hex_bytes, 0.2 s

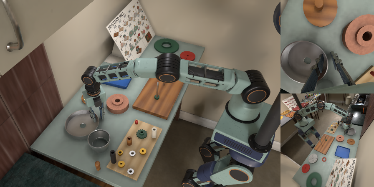R -215 1045 853, -1 100 0, 88 1 47, 30. Base. Camera 1070, 0 72 70, 100 0 0

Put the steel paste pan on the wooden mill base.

800800800800800800FEB800800800
